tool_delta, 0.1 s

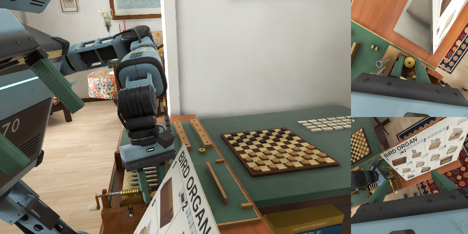R -144 88 227, 50 87 7, -5 11 -99, 110. L -62 340 413, 12 96 -25, -90 0 -43, 31. Base. Camera 453, -2 36 93, 100 5 0

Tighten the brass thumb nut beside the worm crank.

R500500500 L500500499505500484500 B500500500
